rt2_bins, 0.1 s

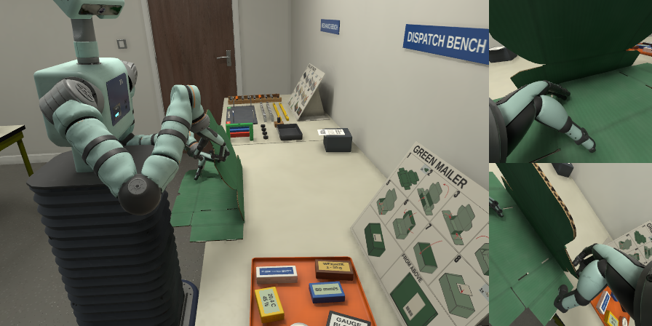R 367 -161 189, -25 -5 -97, 95 17 -25, 27, tips 13 11 90, 13 65 90, 5 37 63. L 332 89 19, 1 -65 -76, -100 -2 -1, 81, tips 13 11 103, 18 -89 104, 4 -91 105. Base. Camera 459 -1060 585, 1 91 -41, 100 -3 -5

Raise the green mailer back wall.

0 113 128 120 127 132 128 171 128 128 128 128 128 128 128 128 128 128 128 128 128 128 128 24 128 128 128 128 128 128 128 128 128 128 128 128
